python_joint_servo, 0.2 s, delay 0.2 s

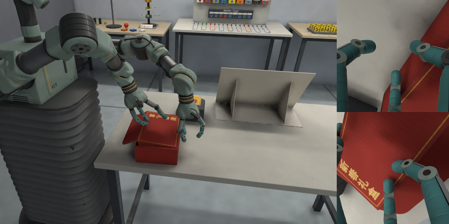R joints 122 5 -129 116 -116 58 91, 479 -5 896, 39 4 -92, -92 -10 -39, 65, tips 0 -81 146, 8 3 146, -31 9 149. L joints 97 1 -118 50 -89 75 -93, 659 8 850, 14 -9 -98, -44 -90 2, 58, tips 0 36 147, 32 -18 147, -35 -14 147. Torso joints 295. Base. Camera 761 -867 1469, -19 84 -50, 98 22 1
right.servo_j([2.134, 0.082, -2.260, 2.027, -2.021, 1.005, 1.591])
right.gripper.move(0.065)
right.move_thumb(0.000, -0.081, 0.146)
right.move_index(0.008, 0.003, 0.146)
right.move_middle(-0.031, 0.009, 0.149)
left.servo_j([1.695, 0.017, -2.065, 0.868, -1.552, 1.315, -1.619])
left.gripper.move(0.058)
left.move_thumb(0.000, 0.036, 0.147)
left.move_index(0.032, -0.018, 0.147)
left.move_middle(-0.035, -0.014, 0.147)
torso.move(0.295)
base.move(0.000, 0.000, 0.000)

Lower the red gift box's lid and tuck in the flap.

right.servo_j([2.137, 0.077, -2.269, 2.061, -2.101, 1.016, 1.668])
right.move_middle(-0.031, 0.007, 0.149)
left.servo_j([1.694, 0.016, -2.065, 0.866, -1.551, 1.316, -1.620])
left.gripper.move(0.057)
left.move_thumb(0.000, 0.037, 0.147)
left.move_index(0.032, -0.019, 0.147)
left.move_middle(-0.031, -0.018, 0.147)
